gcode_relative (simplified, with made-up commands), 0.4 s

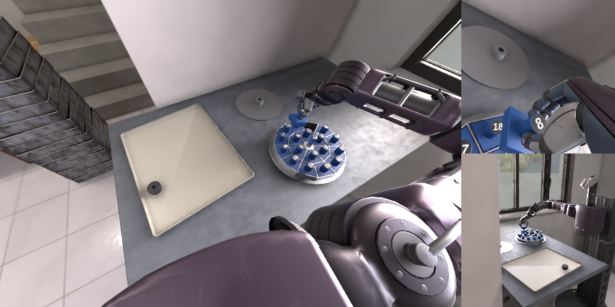R 408 -395 138, 0 1 -100, 88 -48 0, 18, tips 13 24 104, 20 55 106, 5 55 105, -8 35 50, -18 34 45. Base. Head -20 57. Camera 115 -27 508, 51 -18 -84, -34 -94 0

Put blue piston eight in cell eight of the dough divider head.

G91 G1 X1.3 Y-69.5 Z-26.7 A-0.1 B-0.1 C-17.0 S3.6
